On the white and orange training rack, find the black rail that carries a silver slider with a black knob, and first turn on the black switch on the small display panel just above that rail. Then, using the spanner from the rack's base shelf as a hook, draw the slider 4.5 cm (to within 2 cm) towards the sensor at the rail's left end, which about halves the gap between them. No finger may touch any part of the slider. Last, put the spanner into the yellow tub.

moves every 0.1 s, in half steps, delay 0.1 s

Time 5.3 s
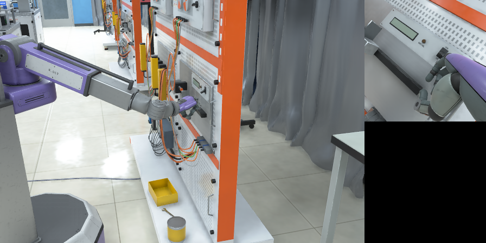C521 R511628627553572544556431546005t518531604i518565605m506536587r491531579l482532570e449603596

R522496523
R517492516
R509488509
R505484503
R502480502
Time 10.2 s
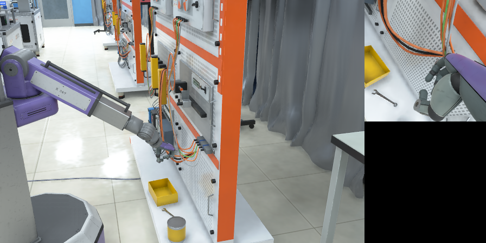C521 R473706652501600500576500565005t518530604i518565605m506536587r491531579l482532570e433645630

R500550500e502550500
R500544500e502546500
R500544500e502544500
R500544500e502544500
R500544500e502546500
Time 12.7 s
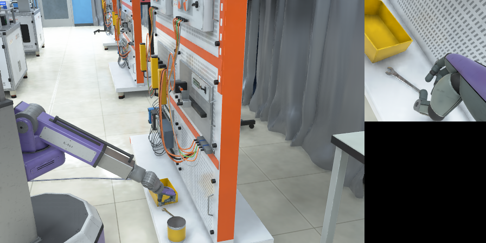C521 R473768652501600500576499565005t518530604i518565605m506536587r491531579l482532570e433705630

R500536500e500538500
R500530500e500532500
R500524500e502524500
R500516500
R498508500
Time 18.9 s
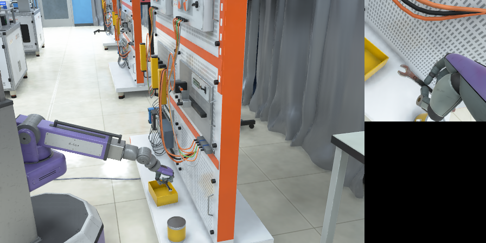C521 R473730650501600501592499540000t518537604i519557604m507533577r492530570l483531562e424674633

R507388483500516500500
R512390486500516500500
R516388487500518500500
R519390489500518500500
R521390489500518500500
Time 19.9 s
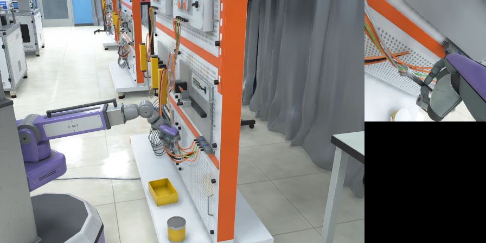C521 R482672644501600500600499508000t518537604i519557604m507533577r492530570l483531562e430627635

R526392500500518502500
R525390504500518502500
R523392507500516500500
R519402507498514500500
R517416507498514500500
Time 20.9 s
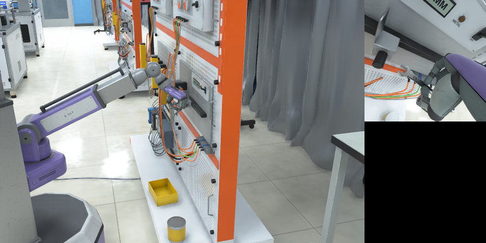C521 R491635646500600500599500488000t518537604i519557603m507533577r492530570l483531562e440594642

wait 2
R499500508502498500500
R500500516506494499500
R501500522506492499500
R499500522504492497500
R497498521
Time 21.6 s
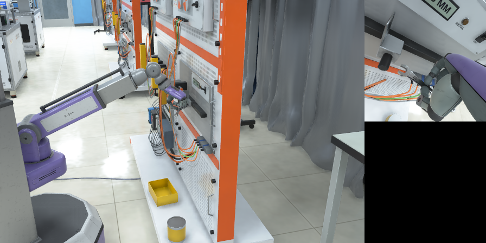C521 R491635649500600503600500492000t518537604i519557604m507533577r492530570l483531562e440595643

R495498519502498500500
R495498519
R495498519
R493498521
R493498523
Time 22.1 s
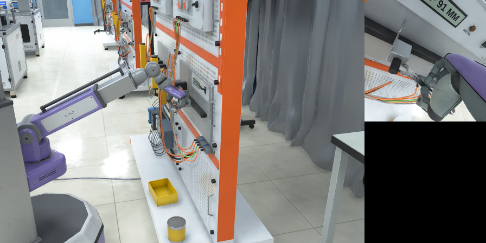C521 R490635654500600504600500493000t518537604i519557604m507533577r492530570l483531562e439595647

R493498523
R493498523
R492500524
R493500523
R493498521
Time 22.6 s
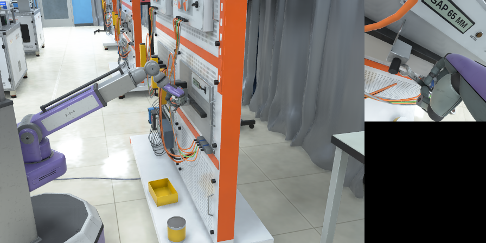C521 R488635660500600504600500493000t518537604i519557604m507533577r492530570l483531562e438595652

R495498519
hold
hold
R498498500
hold
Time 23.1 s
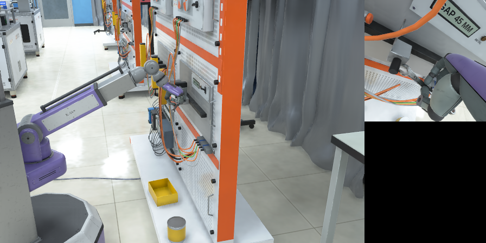C521 R488635663500600504600500493000t518537604i519557604m507533577r492530570l483531562e437595654

R498498498
R490498489
R479502481
R470518478500496500500
R467538483500490502500
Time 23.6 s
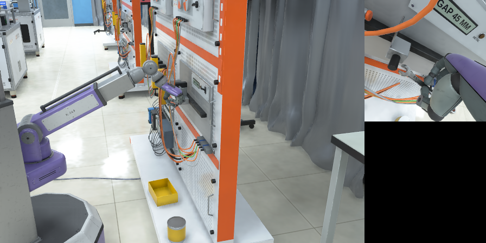C521 R485636661501600504600500493000t518537604i519557603m507533577r492530570l483531562e434597651

R465564493500484502500
R464586504500478502500
R463600510499476504500
R461604512499474504500
R462604514501474504500
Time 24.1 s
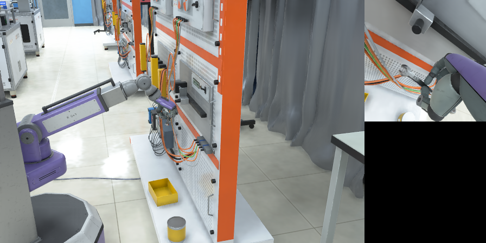C521 R477653660498600504600502508000t518537604i519557603m507533577r492530570l483531562e427611648

R464604516501474504500
R467604519501474504500
R467606523501474504500
R469604525500474502500
R470604527500474502500
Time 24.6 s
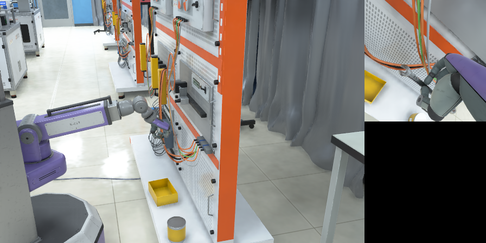C521 R466685666494600502594505534000t518537604i519557603m507533577r492530570l483531562e420639647

R474602530502476502500
R477604534502474502500
R482604539500474500500
R487602545500476498500
R491600548502478498500
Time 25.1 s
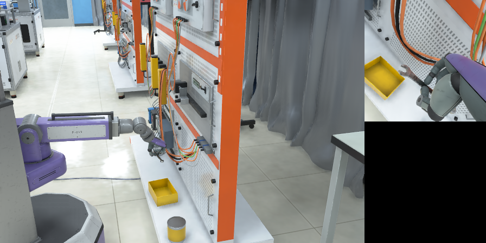C521 R460713675492600501583506555000t518537604i519557603m507533577r492530570l483531562e419661651

R496598551502478498500
R500598555501478496500
R505596558501478496500
R509592559501478496500
R511594561501478496500
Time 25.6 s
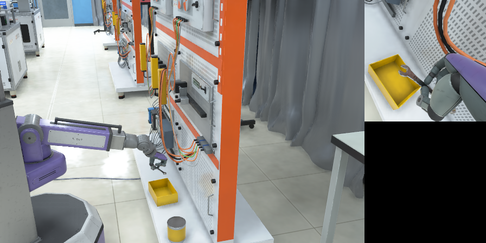C521 R460739689495600500571503571000t518537604i519557603m507533577r492530570l483531562e424683660

R511592561501478496500
R511588559501480496500
R511582555501482496500
R509568547502484498500
R506550536502486498500
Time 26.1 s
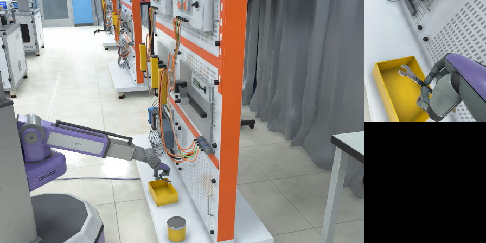C521 R463763704498600500556501583000t518537604i519557603m507533577r492530570l483531562e431703671

R504532524502492498500
R502516512
R501504504500498500500
hold
hold
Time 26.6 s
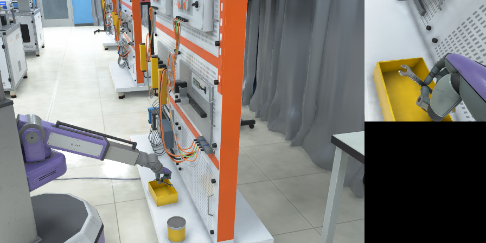C521 R464769709499600500551500586000t518537604i519557603m507533577r492530570l483531562e433708674

hold
hold
R500510498502500500500
R500526498502498502500
R500546498504498501500
R500560498504498501500
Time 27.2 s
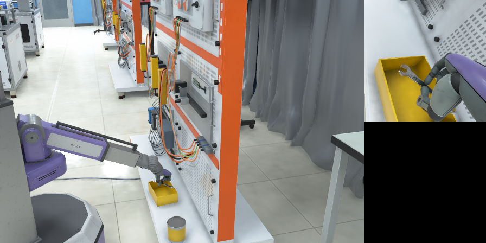C521 R464775708498600502551499586000t518537604i519557603m507533577r492530570l483531562e434713673

R500564500
R500560500
R500546500
R500532498
R500520500
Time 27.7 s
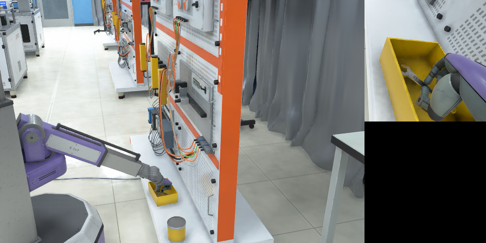C521 R464788708498600503550498586000t518537604i519557603m507533577r492530570l483531562e435724673

R500516500
R500508500
hold
hold
Rt499501499i500499500r500500499l500500501
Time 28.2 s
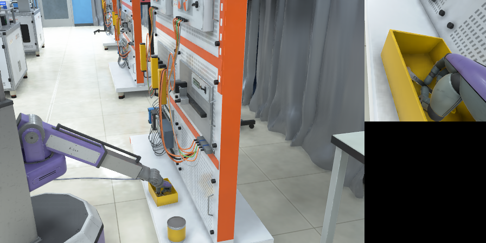C521 R464791708498600503550498586000t518537604i519557603m507533577r492530570l483531562e435728673

Rt500499500i500500499r500500501l500500501
Ri500501500r500500499l501500500
Rr500500499l501500500
Rt500499500i500502501r500500499
Rt500496500i499505501m500501503r500501503l500500502
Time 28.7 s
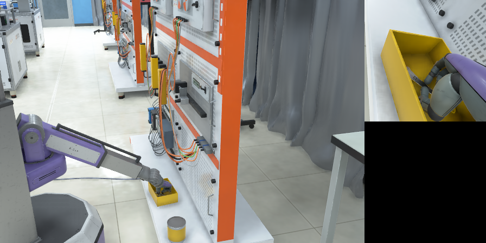C521 R464791708498600503550498586000t518536604i519557603m507533577r492530570l483531562e435727673

R500500500t500494500i499507502m500502507r500500504l500500504
Ri499506501m500502507r499501506l500500505
Rm500501505r499501503l500500504
Rm500501503r500501503
R500492500t500498500i499503500m500501502r500501502l500501502
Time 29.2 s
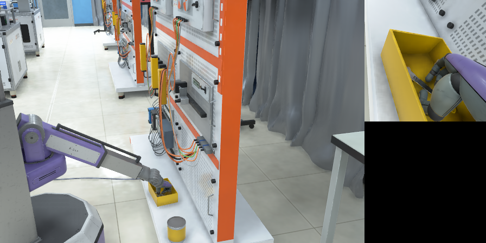C521 R464791708498600503550498586005t518530604i518565605m507535584r491531576l482531567e435728673

R500480500t500494500i499506500l500501502
R500462500t499491502i499509500l500502503
R500444500t499490502i499510500m500500501l500501502
R500426500t498491503i498510502l500501502
R500412500
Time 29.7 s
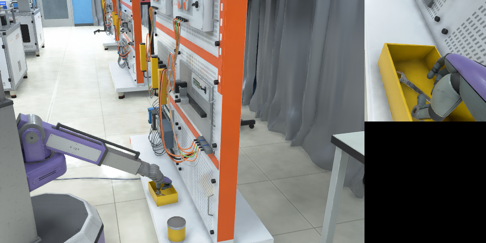C521 R464780708498600503550498586022t517519606i517577605m507536587r491532578l482532570e434718673

R500410500
R498420498i500501500
R500438498
R500454500
R500472500
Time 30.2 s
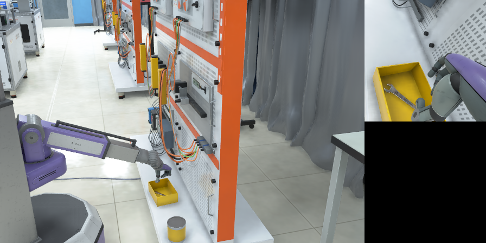C521 R464761708498600503550498586027t516516607i516580607m507536587r491532578l482532570e433701672

hold
hold
hold
R500498500
hold
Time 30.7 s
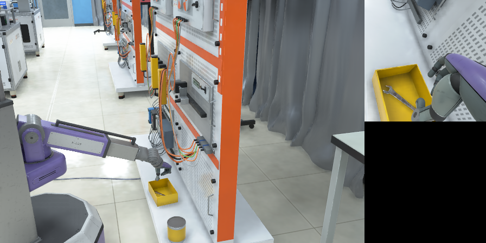C521 R464760708498600503550498586027t516516607i516580607m507536587r491532578l482532570e433700672

hold
hold
hold
hold
hold
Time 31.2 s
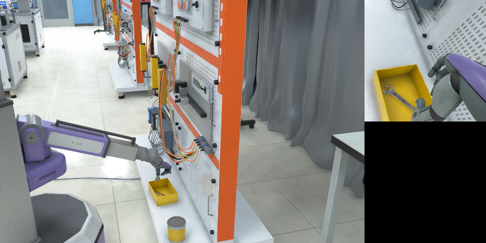C521 R464760708498600503550498586027t516516607i516580607m507536587r491532578l482532570e433700672

done
